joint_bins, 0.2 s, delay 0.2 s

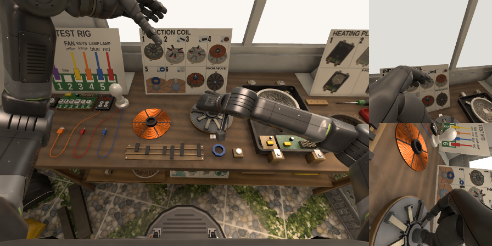R joints 61 41 -74 113 36 -59 2, 502 -98 94, 45 -23 -86, 44 90 0, 9, tips 15 30 124, 15 64 125, 6 44 74, -10 40 66, -21 39 59. L joints 68 29 -26 113 61 -86 71, 491 60 422, 9 -73 -68, -99 1 -14, 96, tips 15 12 123, 21 -106 124, 4 -106 125, -13 -107 122, -28 -104 102. Torso joints 304. Base. Head 0 52. Camera 83 0 585, 59 0 -81, 0 -100 0

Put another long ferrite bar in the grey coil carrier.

123 120 123 144 120 119 130 25 128 128 128 128 128 128 128 128 128 128 128 128 128 128 128 128 128 128 128 128 128 128 255 128 128 128 128 128 128 128 128 128 128 128 128 128 128 128 128 128 128 128 128 128
